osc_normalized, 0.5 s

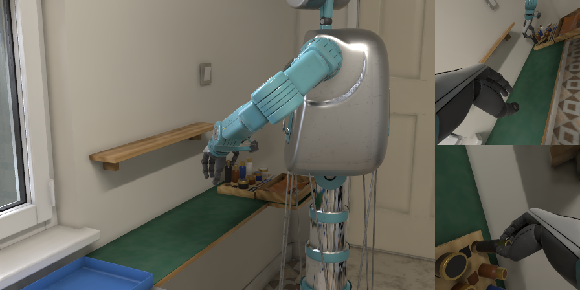R 432 -420 133, 8 -37 -92, 98 18 2, 15, tips 16 30 124, 21 57 125, 4 62 125. L 344 199 243, 15 -21 -97, -56 79 -26, 26, tips 15 -27 124, 21 -67 125, 4 -68 125. Base. Camera -33 1699 678, 23 -95 -21, -97 -23 -1

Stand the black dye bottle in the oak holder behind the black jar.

[-0.002, -0.015, -0.034, 0.014, 0.008, 0.000, 1.00, 0.000, 0.000, 0.000, 0.000, 0.000, 0.000, 0.000, 0.000, 0.000, 0.000, 0.000, 0.000, 0.000, 0.000, 0.000, 0.45, 0.000, 0.000, 0.000, 0.000, 0.000, 0.000, 0.000, 0.000, 0.000, 0.000, 0.000, 0.000]
